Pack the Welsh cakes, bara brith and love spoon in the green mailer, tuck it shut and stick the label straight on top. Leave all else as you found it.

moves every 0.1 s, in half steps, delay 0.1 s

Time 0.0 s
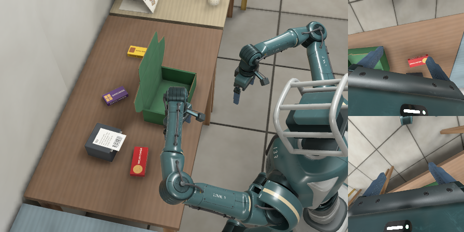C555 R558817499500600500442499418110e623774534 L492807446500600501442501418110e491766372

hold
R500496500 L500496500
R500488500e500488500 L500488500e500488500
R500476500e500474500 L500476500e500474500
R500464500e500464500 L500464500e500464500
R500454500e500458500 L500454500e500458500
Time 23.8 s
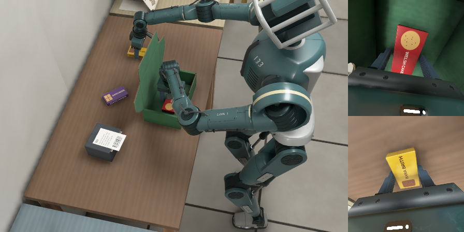C555 R443854594485599504475500403055e523782582 L484853516500600500404500529074e505787445

R506434502500482500500e517472542 L510432490508498499460
R514418509500472500500e525464551 L513416475519496495460
R523422513500466500500 L516416461529492493460
R526426519500462500500 L518422450533492494462
R529426521500462500500 L520426444533492494500
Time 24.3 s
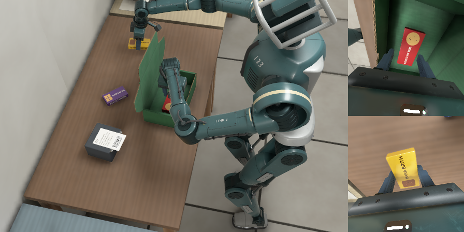C555 R445838596484599502494501400055e528776593 L486836512502599514403498525055e502784431

R531426522498462499500 L520436444530494491500e514496395
R532426524498462499500 L518450450525494492500
R534430525500462500500 L511472470514496496500
R534430525500464500500
R534434525500464500500
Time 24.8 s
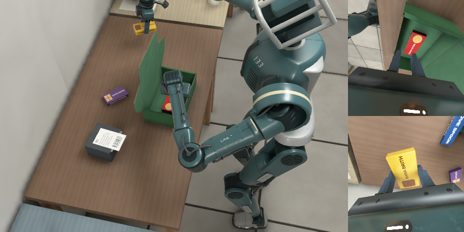C555 R454818602485599496530500405055e537769603 L491821499505592538402497519026e505784406

R529440521498468499500
R518464512500480500500
R505488504
hold
hold
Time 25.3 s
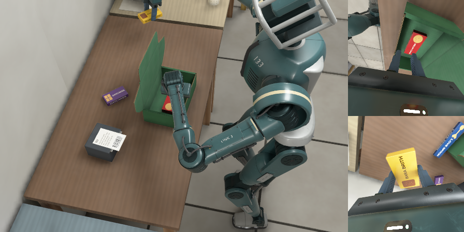C555 R460806606486599492551500414055e542764607 L491821499505592538402498519026e505784406

R500500500
B499503498
B496509494
B494515490
B492521486
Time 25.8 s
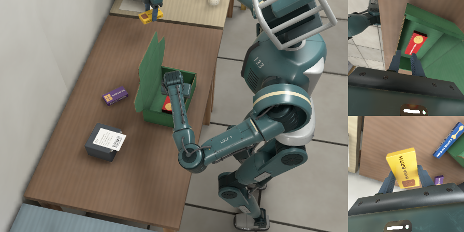C555 R462807605486599492549500413055e543764606 L492821498506593537402498520026e505784405

B490526482
B488529480
B486532478
B486535476
B486536475
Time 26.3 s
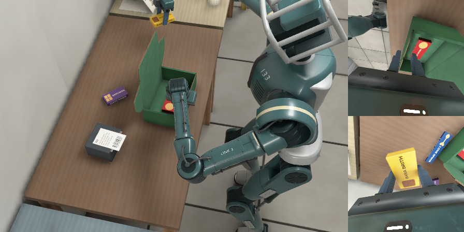C555 R476806598485599493543500410055e555764594 L498821489509593537404498527026e504784397

B486535476
B487533477
B488530479
B489527481
B491523485
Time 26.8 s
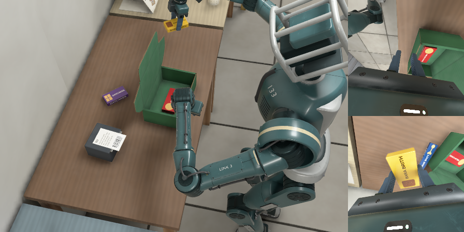C555 R491806589485599495535501406055e571764577 L504821478512593536407498536026e502784385

B493518488
B495512492
B497505496
R500500503498500499500
hold
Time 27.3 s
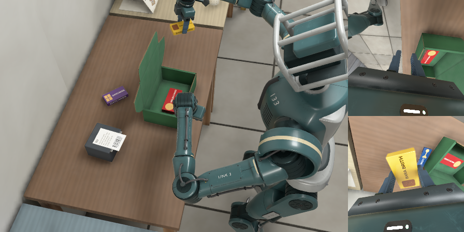C555 R497806585485599495532501405055e577764569 L506821474513592536408498539026e500784380

hold
hold
hold
hold
R505508463500486500500
R508518424500472500500
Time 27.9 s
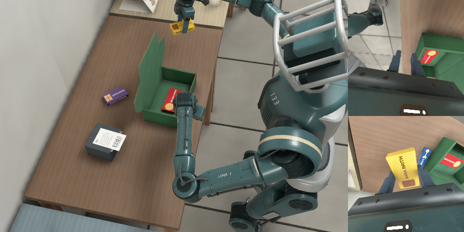C555 R497806585485599495532500405055e577764569 L506821474513593536408498539026e501784380

R509522404500466500500
R506524401498464499500
R500526399498462499500
R493524398499462502500
R489524400499462502500
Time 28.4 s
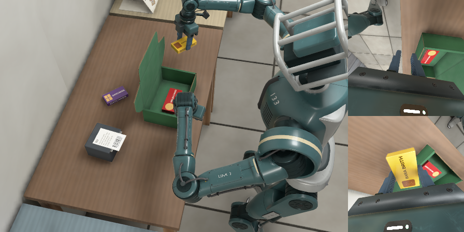C555 R498812561488599491559500419055e579769569 L506821474513593536408498539026e501784380

R483524401500464500500e461512481
R476526403498464499500e455512476
R472524405500464500500e447514470
R469526405500462500500e445518463
R468526409500462500500e443514459
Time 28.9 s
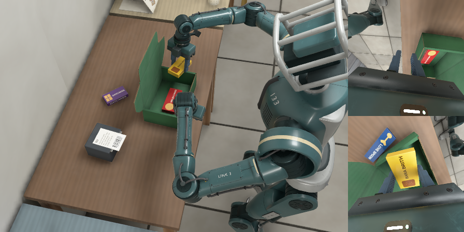C555 R493819534491599487583500444055e568773563 L506821474513593536408498539026e501784380

R469526418500466500500
R474522427499472502500
R485512455499484502500
R496504486500494500500
hold
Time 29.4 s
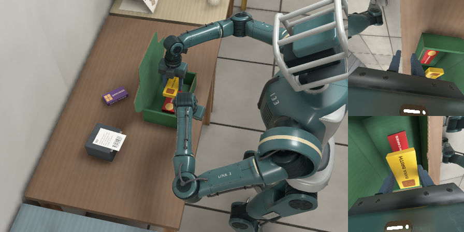C555 R486826514495599485595500469055e556776553 L506821474513593536408498539026e501784380

hold
hold
hold
R496532502
R493564502
R493580502
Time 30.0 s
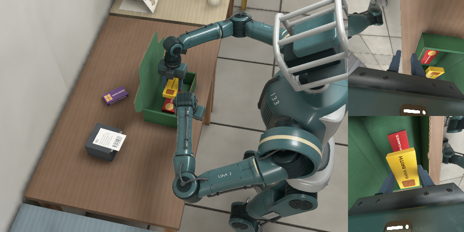C555 R485828515495599485595500470055e556777553 L506821474513593536408498539026e501784380

R490576502
R493564502
R494550501499500502517
R497526500
R500508500
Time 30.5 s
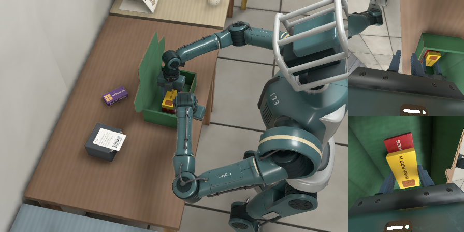C555 R483847515496599485595500470057e556785549 L506821474513593536408498539026e501784380

hold
hold
hold
R504462501501504498500
R512424502501508498482
R522404511501516498500e513458534
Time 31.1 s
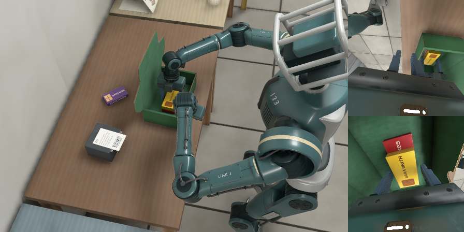C555 R484845515496599485595500469072e556784549 L506821474513593536408498539026e501784380

R532404524501524496500
R536412545499530494500
R537424562499534494500
R539442578499536494500
R536462586499536494500
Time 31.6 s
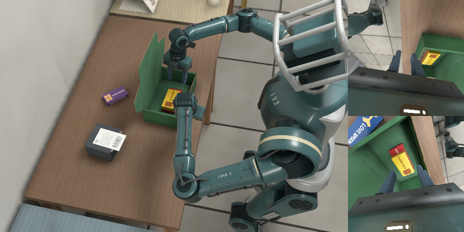C555 R492821524495599486585497448054e563774560 L506821474513592536408498539026e501784380

R529482591499536494500
R523498589501538493500
R517512581499538492500
R513522573499538494500
R511532563499536494500e519500508
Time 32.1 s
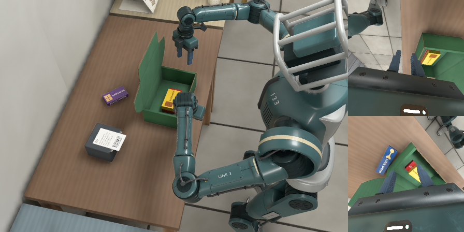C555 R499816547496599487562493422054e574771567 L506821474513592536408498539026e501784380

R507538555499536494500e512500504
R500542544501538496500
R497548532502538494500
R496550517501538493500
R494548508499538494500
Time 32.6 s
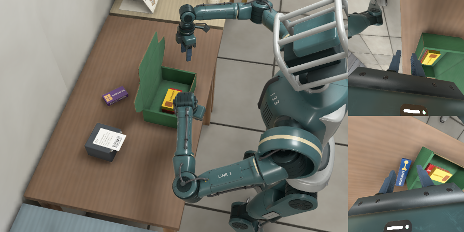C555 R501827561497599489530490405054e577773568 L506821474513593536408498539026e501783380

R493546499501536496500
R492544494501536496500
R492542488501538496500
R493536486499536494500
R495520491500522497500
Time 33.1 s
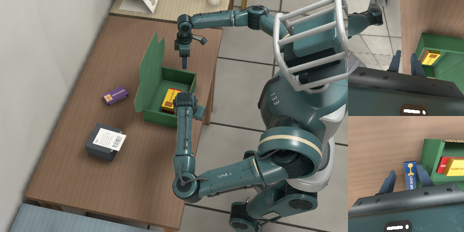C555 R499839561498599490494489401054e574778565 L506821474513593536408498539026e501783380

hold
hold
hold
R499520494500500500500
R498540490500502500500
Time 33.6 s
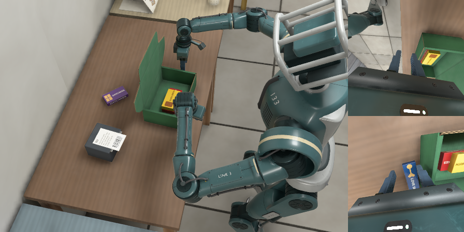C555 R498842560498599490484489402054e573780564 L506821474513593536408498539026e501783380

R498546490
R499540492
R499528494
R500520497
R500510500
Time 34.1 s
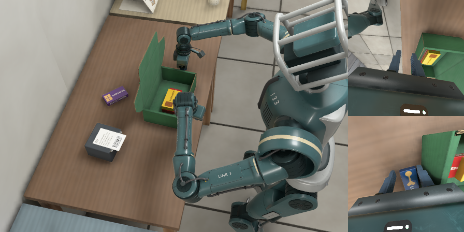C555 R498852557498599490484489402054e572784561 L506821474513593536408498539026e501783380

R500504503
R500500510500496500500
R499500517500490500500
R497500523500482500500
R496500527500478500500
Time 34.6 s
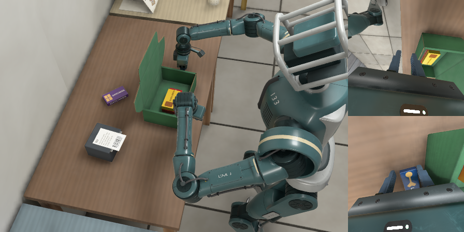C555 R498853560499599490489489401054e572784561 L506821474513593536408498539026e501783380

R494500529502474504500
R493500531504472508500
R490500531504472511500
R490500528504474514500
R492500522503482515500
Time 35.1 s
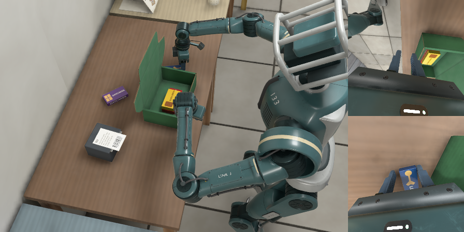C555 R496853568495599491514492401054e570783561 L506821474513593536408498539026e501783380

R494500513503488515504e520494514
R496500502503494513500
R498500490502498510500
R500500490501500506500
hold
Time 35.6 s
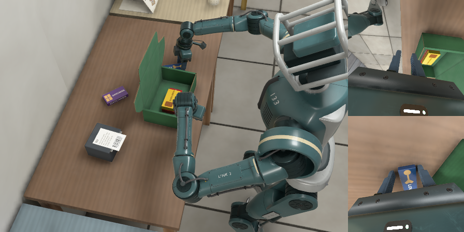C555 R495853569484599493523497403058e575783563 L506821474513593536408498539026e501784380

hold
hold
R487500497499504507500
R472502493501510514500
R465502492501510514500
R468502492501508511500
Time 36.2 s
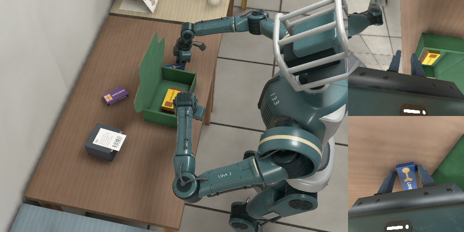C555 R492853568479598494520498402058e576783563 L506821474513593536408498539026e501784380

R474500494
R483500496500502503500
hold
R497500500
R500500500500500500480
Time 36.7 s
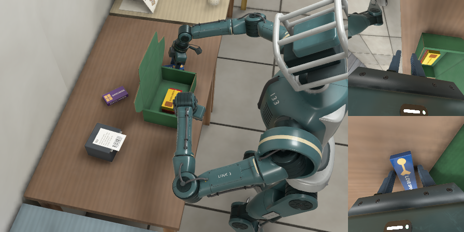C555 R486854567473596495516500401058e573785562 L506821474513593536408498539026e501784380

hold
hold
R500500500
hold
hold
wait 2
